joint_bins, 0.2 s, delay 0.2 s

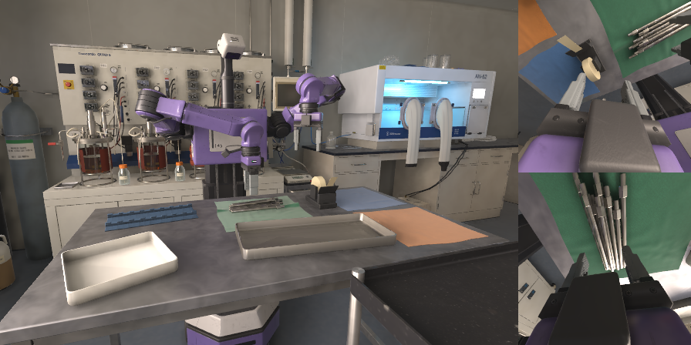R joints 109 18 72 105 -50 -88 19, 414 10 69, 1 0 -100, 100 0 1, 66. L joints 146 48 49 111 -25 -101 41, 445 214 216, 0 0 -100, -62 -78 0, 67. Torso joints 715. Base. Camera 1364 -243 330, -94 28 -20, 29 96 0

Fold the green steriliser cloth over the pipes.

131 134 127 138 127 129 131 162 121 128 135 139 121 134 113 170 128 128 128 128
